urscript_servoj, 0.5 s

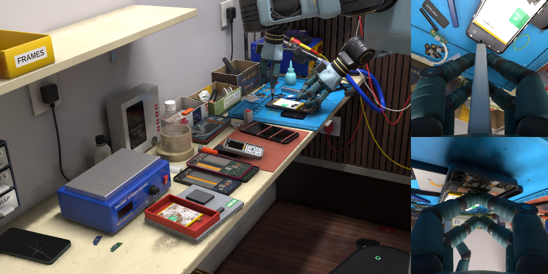R joints 18 44 -70 122 4 -49 -49, 379 -22 40, 54 47 -70, -66 75 0, 0, tips 17 -8 128, 19 3 126, -19 5 128, -19 -6 128. L joints 75 7 -95 71 -111 80 -158, 508 1 80, 13 9 -99, -70 72 -2, 7, tips 19 13 131, 19 -10 131, -19 -5 130, -19 6 130. Torso joints 691. Base. Camera -528 1255 645, 66 -62 -42, -70 -71 -5
servoj([0.3182, 0.7599, -1.2151, 2.1330, 0.0619, -0.8497, -0.8597]) # right
rq_move(255) # right
set_thumb([0.017, -0.008, 0.128]) # right
set_index([0.019, 0.003, 0.126]) # right
set_middle([-0.019, 0.005, 0.128]) # right
set_ring([-0.019, -0.006, 0.128]) # right
servoj([1.3005, 0.1201, -1.6606, 1.2387, -1.9444, 1.4047, -2.7575]) # left
rq_move(239) # left
set_thumb([0.019, 0.013, 0.131]) # left
set_index([0.019, -0.010, 0.131]) # left
set_middle([-0.019, -0.005, 0.130]) # left
set_ring([-0.019, 0.006, 0.130]) # left
set_torso([0.691])
set_base([0.000, 0.000, 0.0000])

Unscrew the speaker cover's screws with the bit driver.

servoj([0.3175, 0.7569, -1.2176, 2.1129, 0.0659, -0.8369, -0.8602]) # right
set_thumb([0.018, 0.000, 0.124]) # right
set_index([0.019, -0.009, 0.120]) # right
set_middle([-0.019, -0.011, 0.120]) # right
set_ring([-0.019, 0.010, 0.120]) # right
servoj([1.2450, 0.0694, -1.5737, 1.1383, -1.9461, 1.5402, -2.0091]) # left
rq_move(255) # left
set_thumb([0.019, -0.003, 0.124]) # left
set_index([0.019, 0.014, 0.118]) # left
set_middle([-0.019, 0.015, 0.118]) # left
set_ring([-0.019, -0.015, 0.118]) # left
set_torso([0.689])
